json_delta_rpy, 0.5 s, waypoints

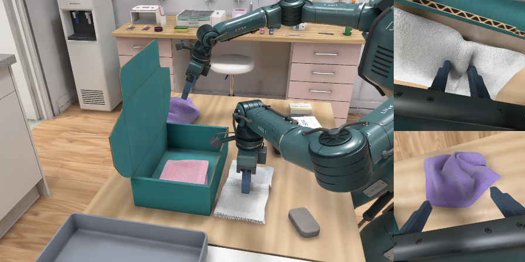R 678 -201 905, 35 -1 -94, -1 -100 0, 110. L 427 198 819, 1 1 -100, 2 -100 -1, 34. Base. Camera 371 948 1411, 21 -84 -50, -97 -22 -3

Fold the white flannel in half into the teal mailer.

{"right": {"position": {"x": 0.7, "y": 0.7, "z": -0.8}}, "left": {"position": {"x": -0.4, "y": 0.6, "z": -3.2}, "rotation": {"roll": 0.3, "pitch": 0.3, "yaw": -0.2}, "grip": 0.24}}
